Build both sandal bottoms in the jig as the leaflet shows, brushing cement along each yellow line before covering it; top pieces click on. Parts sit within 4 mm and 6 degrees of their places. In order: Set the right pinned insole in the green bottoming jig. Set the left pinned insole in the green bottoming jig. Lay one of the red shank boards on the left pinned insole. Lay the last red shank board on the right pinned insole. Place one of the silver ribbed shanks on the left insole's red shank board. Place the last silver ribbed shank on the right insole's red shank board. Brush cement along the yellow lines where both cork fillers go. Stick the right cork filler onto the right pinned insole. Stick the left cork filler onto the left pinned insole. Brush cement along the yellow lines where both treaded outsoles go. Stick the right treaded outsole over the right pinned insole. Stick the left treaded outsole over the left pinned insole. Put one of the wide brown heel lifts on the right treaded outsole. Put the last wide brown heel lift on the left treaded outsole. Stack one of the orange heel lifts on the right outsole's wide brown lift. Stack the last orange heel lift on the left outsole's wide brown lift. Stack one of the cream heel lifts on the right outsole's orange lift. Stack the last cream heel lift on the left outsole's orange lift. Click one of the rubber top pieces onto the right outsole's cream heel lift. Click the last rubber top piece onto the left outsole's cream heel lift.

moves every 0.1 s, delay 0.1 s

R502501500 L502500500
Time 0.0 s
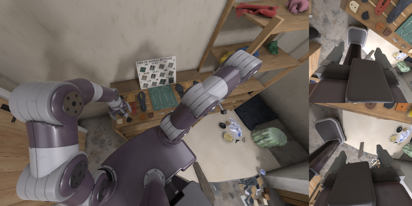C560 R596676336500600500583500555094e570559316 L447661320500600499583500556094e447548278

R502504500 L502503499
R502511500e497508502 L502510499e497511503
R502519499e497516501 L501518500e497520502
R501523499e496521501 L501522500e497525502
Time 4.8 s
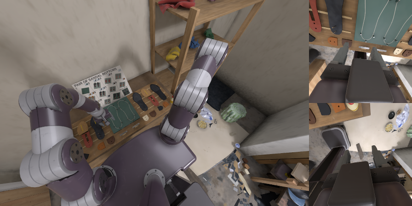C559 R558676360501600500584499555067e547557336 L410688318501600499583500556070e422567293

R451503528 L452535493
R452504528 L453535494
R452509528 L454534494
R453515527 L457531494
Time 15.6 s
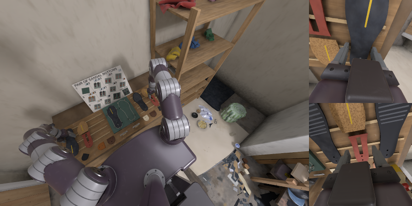C559 R497709394500600500583500556067e508594361 L328721297501600499414500448068e377620273

hold
L502500499500500501460
L502500499500500500460
L503501500500500500460
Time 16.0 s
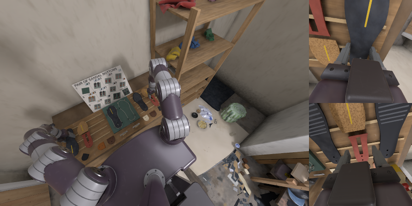C559 R497709394500600500583500556067e507594361 L328721297501600499414500448059e377620273

L502501500500500500490
L502501500500500500490
L502501500500500500490
hold
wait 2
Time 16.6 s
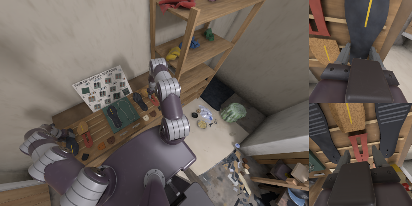C559 R497709394500600500583500556067e507594361 L328721297501600499414500448059e377620273

hold
L507491502500503500500
L514482507500509500500
L529481516500522500500
L544488524499533500500
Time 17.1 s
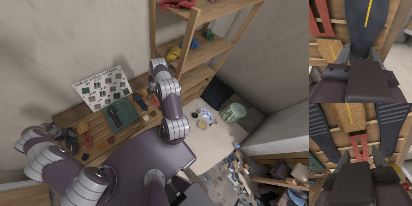C559 R498709394500600500583500556067e508594361 L331717299500600499410500456059e378614274

L552492528499539500500
L553494529500541499500
L553495528500541499500
L553496527500541499500
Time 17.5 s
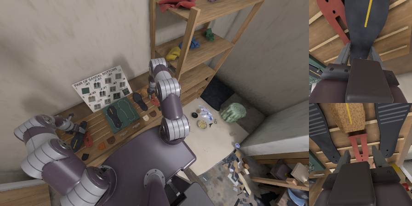C559 R497709394500600500583500556067e507594361 L354713311499600499402500518059e388600285

L553497528500541500500
L552497529500541500500
L552498528500541499500
L553499528500541499500
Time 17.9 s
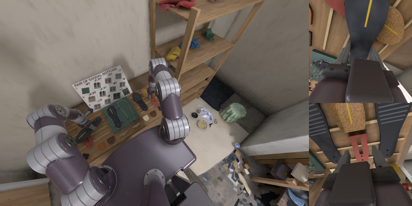C559 R497709393500600500583500556067e507594360 L376712322499600499429500570059e400595295

L553501528500540499500
L552501529500540500500
L552501528500540500500
L553501528500541499500
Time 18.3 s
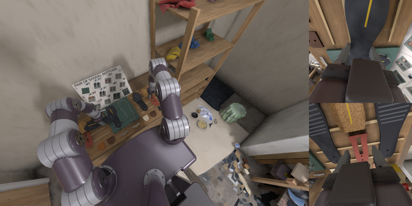C560 R497709393500600500583500556067e507594360 L397712333499600500479500598059e414595303

L553501529499541499500
L553501529500541499500
L553501530500541500500
L552501529500541500500
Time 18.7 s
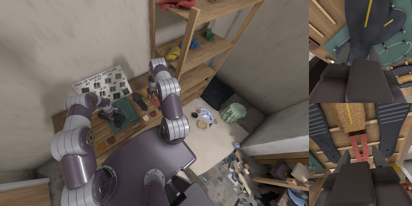C560 R497709393500600500583500556067e507594360 L418712344499600500537501593059e429597308

L551501528500540499500
L547501526500537499500
L537501520500529499500
L526501515500520500500
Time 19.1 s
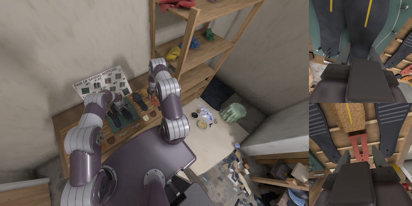C560 R497709393500600500583500556067e507594360 L437712353499600499578501563059e441601312

L513501509501510500500
hold
hold
L501501501
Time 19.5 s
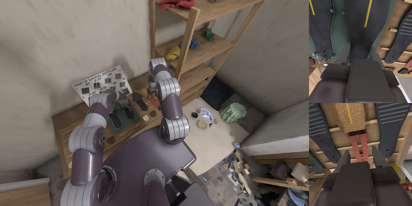C560 R497709393500600500583500556067e507594360 L440712355500600500583500556059e443602312

R501503501
R501510500500501500500 L500505501
R500517498 L499510501500499500500
R500523498 L499512501
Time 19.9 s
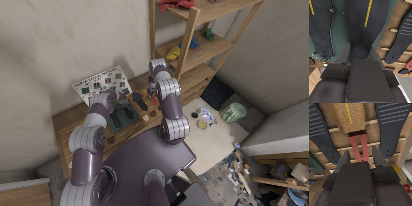C559 R497711393500600500583500556067e506595361 L440713355500600500583500556059e443602312

R500523499 L500513500
R500519500 L501513501
R501514500 L501513501
R501508500 L501508501
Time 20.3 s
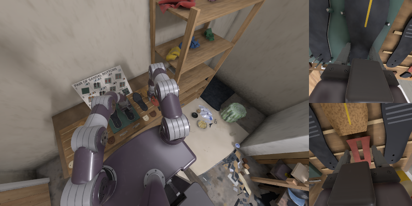C560 R497720392500600500583500556067e506603361 L440718355500600500583500556059e443608312

hold
hold
R501502501500501500460 L501501501500500500510
R501502501500501500460 L501501501500500500509
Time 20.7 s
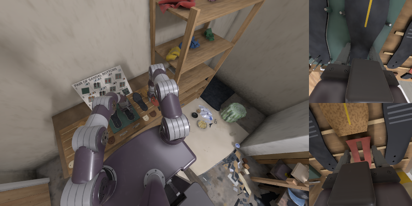C560 R496720392500600500583500556067e506604362 L440719355500600500583500556059e443608312

R501502501500500500460
R501502501500500500490
R501502501500500500490
R501502501500500500490
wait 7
L500502502
hold
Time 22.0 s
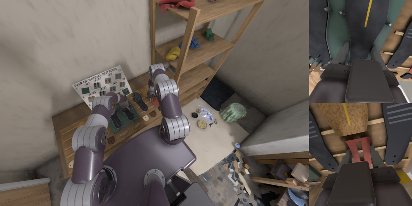C560 R497720392500600500584500555056e506604362 L440719355500600500583500556068e443608312

hold
hold
R498493500 L498491499
R494484497 L492483495
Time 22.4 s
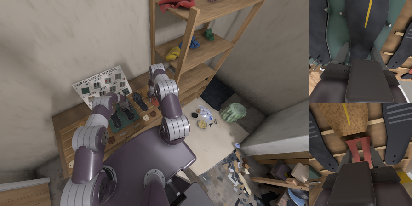C560 R496719392500600500584500555056e506602361 L439718355500600500583500556068e442607312

R481482489 L478486484
R467488480 L464495474
R459491476 L457499469
R458492474 L456499469
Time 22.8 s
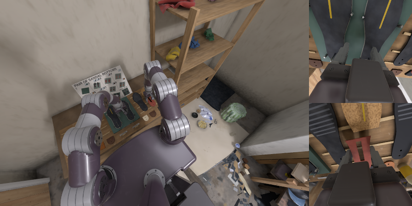C559 R484713385501600501583499555056e497595357 L426713346500600501583499556068e433598309

R459493474 L457499469
R459492474 L457498469499500501500
R459491474 L457498468
R459492474 L457499467
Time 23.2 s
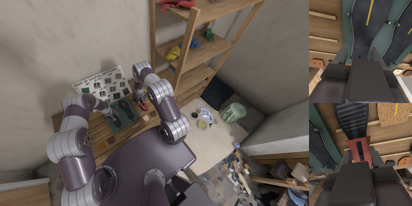C560 R469710376501600501584499555056e488592352 L410712335501600500583499556068e424594306

R461493476 L456499468
R465494478 L456498468
R473495483 L457498468
R482496489 L457498468499500501500
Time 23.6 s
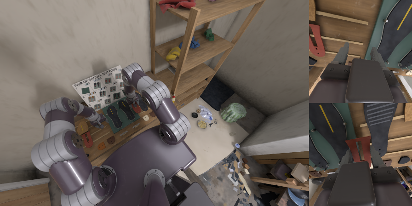C559 R453706365501600500584499555056e476588342 L390711320501600500583499556068e407591296

R492499495 L457498467
R498500499 L457498467
Re495500494 L458498469e465501475
R501501501 L462499472499500501500
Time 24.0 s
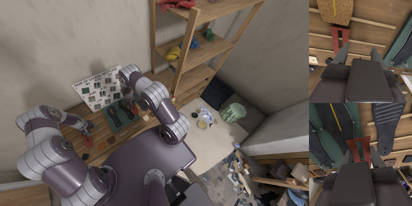C559 R450706364500600500584500555056e475588341 L372710307501600500583499556068e394590287

L471500478
L480500486
L490499493
hold
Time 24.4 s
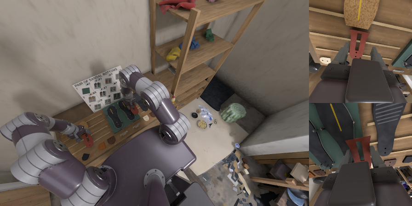C559 R450706364500600500584500555056e475589341 L362711300500600500583500556068e389591282

hold
L501501501
R499501499 L501502501
R491500493 L500509500499500500500
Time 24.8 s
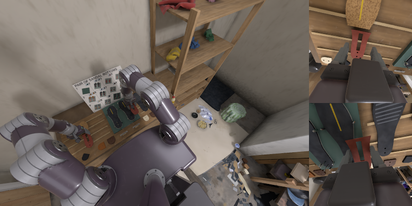C559 R450706364500600500584500555056e475589341 L362711300500600500583500556068e389591282

R483500486 L500517498
R479500483 L500522498
R479501483 L500523498
R486503489 L501519500
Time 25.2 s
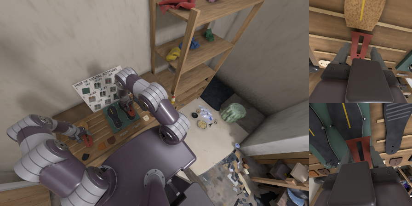C559 R443706358501600500584499555056e471589337 L362717299501600499583500556068e388596282

R495506495 L501513500
R500507499 L501506501
R502509500 L501502501500500500460
R501512500 L501501501500500500460
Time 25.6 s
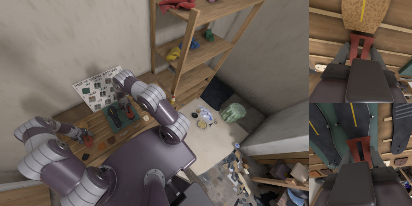C559 R440708356500600500584500555056e469591335 L362722299500600499583500556068e387601282

R501515501 L501501500500500500460
R501516501 L501501500500500500490
R501515500 L501501500500500500490
R501514500 L501501500500500500490
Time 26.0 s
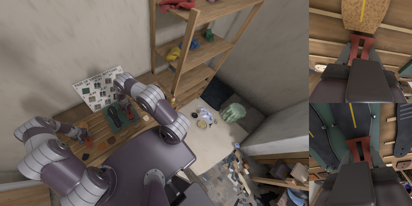C559 R440714356500600500584500555056e467597336 L362722299501600499583500556056e387602282

R501513500
R501508501
R501504500500499500510
R501501500500499500509
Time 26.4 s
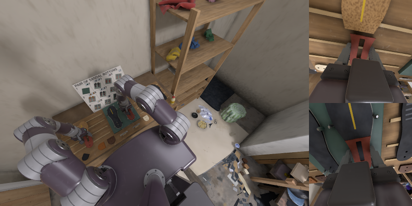C559 R440718356500600500583500555066e467600336 L362722299501600499583500556056e387602282

hold
hold
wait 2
R503491499500502501500 L506491504
R505481497500505501500 L512481509
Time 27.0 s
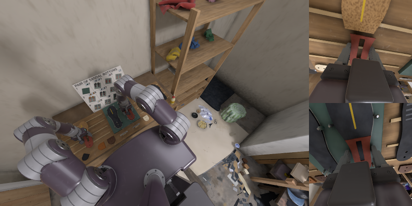C559 R440718356500600500583500555065e467600336 L362722299501600499583500556056e387602282

R512477490500518500500 L525480520
R520480482499532500460 L539486529
R525485477499540500460 L546489534
R527489476499542500472 L547489536
